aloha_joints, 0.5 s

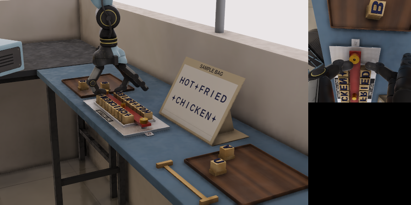R joints 0 42 -16 125 40 17 -18, 562 -129 35, 1 0 -100, 84 -54 1, 30, tips 0 -29 158, 30 121 161, 0 25 160, -30 123 158. Torso joints 556. Camera -700 -1039 535, 82 47 -33, 50 -87 0
[0.007, 0.731, -0.284, 2.181, 0.691, 0.302, -0.318, 0.20, 0.000, -0.029, 0.158, 0.030, 0.121, 0.161, 0.000, 0.025, 0.160, -0.030, 0.123, 0.158, 0.556]

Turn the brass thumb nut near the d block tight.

[-0.067, 0.733, -0.296, 2.174, 0.690, 0.306, -0.250, 0.18, 0.000, -0.025, 0.158, 0.030, 0.125, 0.157, 0.000, 0.025, 0.160, -0.030, 0.124, 0.157, 0.555]
